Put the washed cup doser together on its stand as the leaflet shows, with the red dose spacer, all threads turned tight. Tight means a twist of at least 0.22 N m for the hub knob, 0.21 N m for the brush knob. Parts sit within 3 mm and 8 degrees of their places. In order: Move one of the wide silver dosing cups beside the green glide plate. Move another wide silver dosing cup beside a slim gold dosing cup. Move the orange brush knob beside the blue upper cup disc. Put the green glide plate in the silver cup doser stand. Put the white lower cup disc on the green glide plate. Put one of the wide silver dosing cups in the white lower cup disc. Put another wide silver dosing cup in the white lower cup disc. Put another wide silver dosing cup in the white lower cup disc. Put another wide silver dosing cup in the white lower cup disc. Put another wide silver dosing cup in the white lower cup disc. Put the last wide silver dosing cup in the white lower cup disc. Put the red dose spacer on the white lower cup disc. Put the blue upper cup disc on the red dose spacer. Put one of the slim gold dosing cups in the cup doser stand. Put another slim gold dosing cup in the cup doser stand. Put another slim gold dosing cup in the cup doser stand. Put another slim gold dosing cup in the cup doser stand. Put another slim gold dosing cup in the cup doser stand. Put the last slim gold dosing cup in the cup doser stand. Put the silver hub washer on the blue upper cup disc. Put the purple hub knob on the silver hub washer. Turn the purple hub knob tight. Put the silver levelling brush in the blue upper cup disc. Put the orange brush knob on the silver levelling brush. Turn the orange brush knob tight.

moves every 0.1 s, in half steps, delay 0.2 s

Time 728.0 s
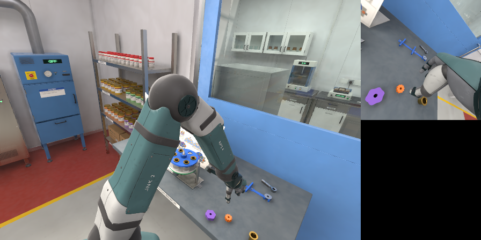C523 R570647381499600500584501554034t515513624i515580626m506543574e503525332

R564580422499520497500
R541576446498514499500
R524558469
R510532485
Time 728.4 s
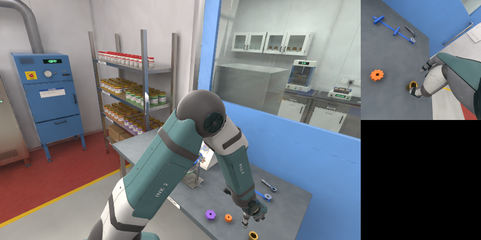C523 R582661365499600500591501540034t515513624i515580626m506543574e517533332

R503512493
hold
hold
R501512498500502500500t500505500i500494499
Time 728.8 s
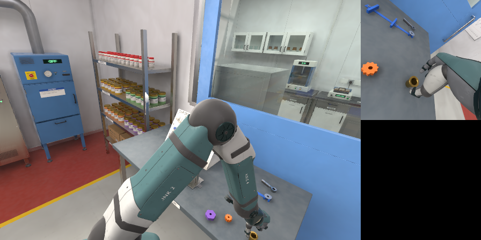C523 R584665364500600500592500540034t515513624i515580626m506543574e521535332

R501524498
R503526499t500505500i500494500
R502522501t500504500i500495500
R500514500t500504500i500495500
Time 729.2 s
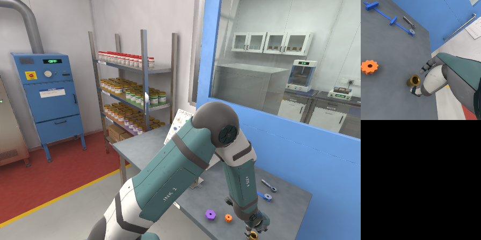C523 R584669363500600500592500539026t515518624i515575625m506543574e523538333

Rt500504500i500494500
Rt500504500i500495500
Rt500504500i500495500
Rt500501500i500499500
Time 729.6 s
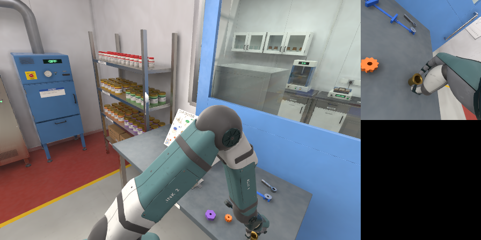C523 R584671363500600500592500539019t515522625i515569626m506543574e524539334

Rt500504499i501495499m500500499
R500496500t500508498i501492498m500500497
R500488500t501511498i502489497
R499468502m500500497
R495446506500498500500i501489498m500500497
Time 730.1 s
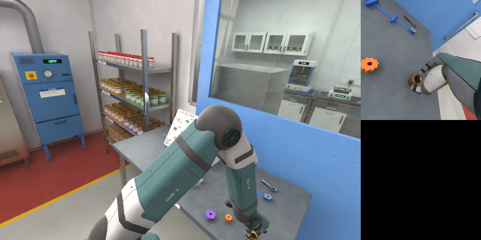C523 R584671363500600500592500539018t515523624i515568625m507543573e524539334

R480430533500492500500t501511498m500500497
R464424562500484500500m500500497
R448432591500476500500
R439444606500472500500m500500497
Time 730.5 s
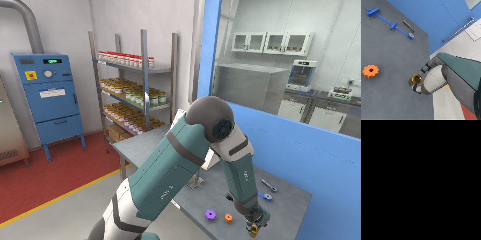C523 R583661366500600500591500541017t515523624i515567626m507543569e517532332

R435452613500470500500
R433454617500470500500m500500497
R431454618501472503500
R429454617501472503500
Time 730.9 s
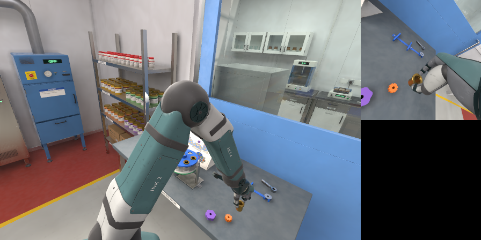C523 R571648386501600500581500558017t515523624i515567626m507544566e505527335

R431452618502472501500m500501498
R430452620502474501500
R428452619502474501500
R429452617500474500500
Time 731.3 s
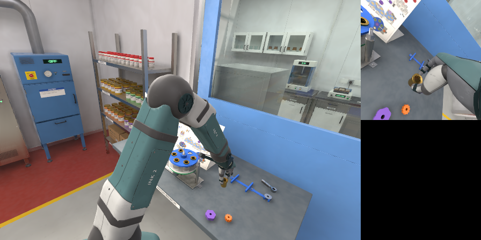C523 R558638409500600499568500574017t515523624i515567626m507544564e497525339

R429452617502476501500
R429454617502478501500
R429454617502478501500
R430456615502480501500
